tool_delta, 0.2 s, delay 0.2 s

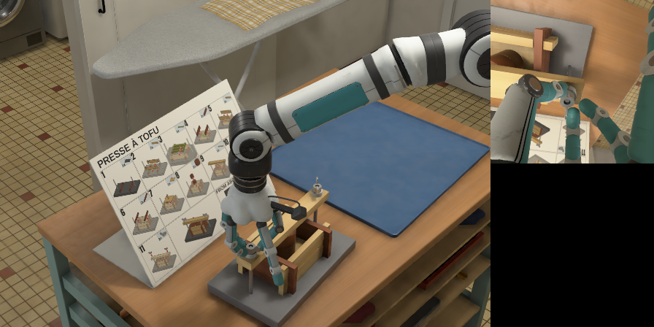R 3 925 1014, 0 100 1, -99 0 -15, 21, tips 0 -22 146, 108 -35 133, 10 13 146, -9 15 146, -108 -35 133. Base. Camera 1086, 0 59 81, 100 1 0

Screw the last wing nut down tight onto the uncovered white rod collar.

R499503501501501561499t500501499i502499498m500500500r499499500l498499499 B500500500
